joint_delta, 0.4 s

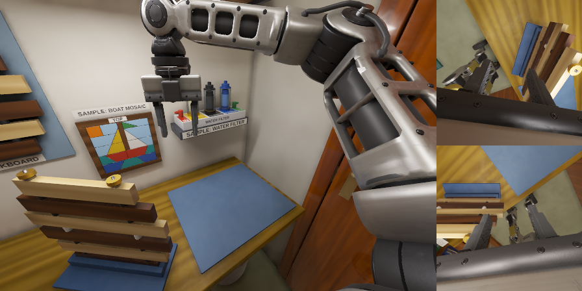R joints 130 31 -108 85 124 -97 76, 448 -147 438, 0 0 -100, -42 -91 0, 60. L joints 124 49 -97 91 -67 108 -83, 431 257 436, 0 0 -100, 80 -60 0, 60. Torso joints 479. Base. Head -32 29. Camera 117 -48 579, 74 -47 -48, -53 -85 0

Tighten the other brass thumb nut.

done
